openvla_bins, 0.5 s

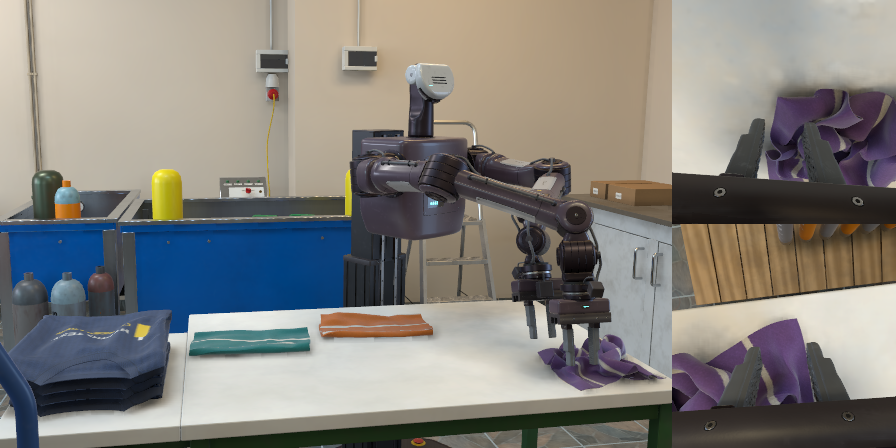R 497 273 1434, 4 100 -5, -99 3 -14, 39. L 464 244 1593, 6 99 -16, 99 -4 14, 33. Base. Camera 1349, 0 -99 -16

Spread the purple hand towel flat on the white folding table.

136 137 128 130 128 129 86 135 137 129 129 128 128 77 128 128 128
